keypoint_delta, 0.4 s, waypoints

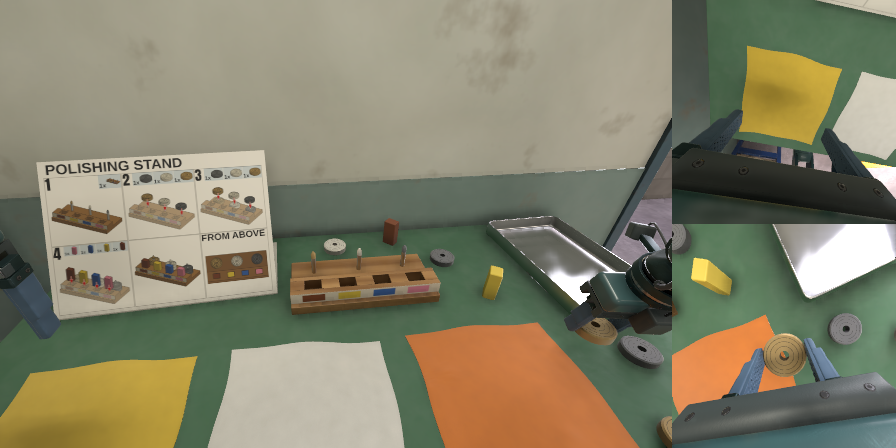R 408 386 331, 3 94 34, 100 -1 -6, 55. L -365 258 214, 0 100 -1, 99 0 11, 110. Base. Head -6 31. Camera 468, 0 52 85, 100 0 0

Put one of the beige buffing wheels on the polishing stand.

R369452547494500492483501512 L500500500 B500500500 E500501
